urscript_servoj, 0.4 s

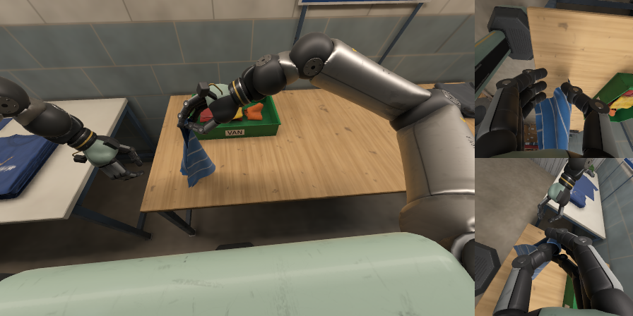R joints 82 38 -67 120 -49 10 144, 452 97 364, 1 86 -51, 83 28 49, 0, tips 0 -1 144, 23 -5 144, 0 12 150, -23 -5 144. L joints 127 73 -128 117 -69 25 -45, 434 313 195, -2 -38 -93, 100 -1 -2, 23, tips 0 21 145, 23 -20 146, 0 -20 147, -23 -20 146. Torso joints 742. Base. Head -5 55. Camera 126 -5 657, 57 -5 -82, -9 -100 0
servoj([1.4395, 0.6638, -1.1709, 2.0893, -0.8588, 0.1776, 2.5056]) # right
rq_move(255) # right
set_thumb([0.000, -0.001, 0.144]) # right
set_index([0.023, -0.005, 0.144]) # right
set_middle([0.000, 0.012, 0.150]) # right
set_ring([-0.023, -0.005, 0.144]) # right
servoj([2.2155, 1.2788, -2.2361, 2.0484, -1.1956, 0.4306, -0.7890]) # left
rq_move(209) # left
set_thumb([0.000, 0.021, 0.145]) # left
set_index([0.023, -0.020, 0.146]) # left
set_middle([0.000, -0.020, 0.147]) # left
set_ring([-0.023, -0.020, 0.146]) # left
set_torso([0.742])
set_base([0.000, 0.000, 0.0000])
set_head([-0.0884, 0.9611])

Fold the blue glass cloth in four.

servoj([1.5522, 0.6066, -1.1465, 1.9943, -0.9805, 0.2480, 2.7056]) # right
set_thumb([0.000, 0.007, 0.139]) # right
set_middle([0.000, -0.004, 0.144]) # right
servoj([2.0944, 1.4160, -2.1405, 1.9693, -1.0966, 0.5696, -0.8972]) # left
rq_move(197) # left
set_thumb([0.000, 0.024, 0.145]) # left
set_index([0.023, -0.022, 0.146]) # left
set_middle([0.000, -0.022, 0.147]) # left
set_ring([-0.023, -0.022, 0.146]) # left
